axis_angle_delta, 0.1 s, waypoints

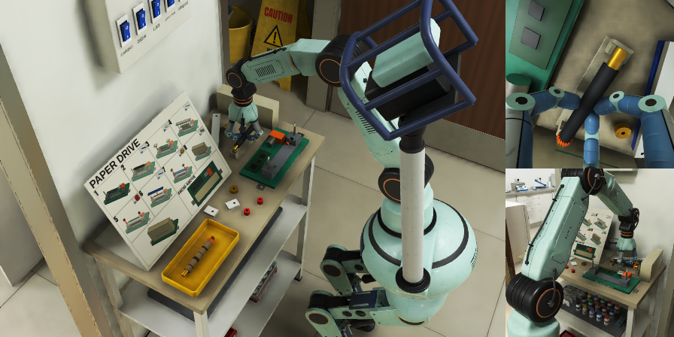R 482 -114 29, 0 0 -100, 98 -18 0, 14, tips 0 -21 133, 10 8 130, -8 8 131. Base. Camera -7 1120 1272, 24 -65 -72, -94 -34 0

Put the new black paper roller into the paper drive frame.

position: -2.4 0.6 5.1; rotation: -0.91 -0.37 -0.20 0.3; gripper: 0.0; thumb: 0.0 0.7 -0.4; index: -0.5 -0.5 -0.3; middle: 0.6 -0.7 -0.5
base: 0.0 0.0 0.0
